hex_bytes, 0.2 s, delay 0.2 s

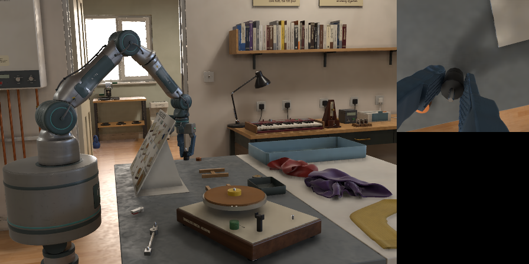R -81 417 1884, 1 100 0, -94 1 34, 24. Base. Camera 460, 0 16 99, 100 3 0

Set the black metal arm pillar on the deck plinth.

8027FB7FC800800800FFF800800800
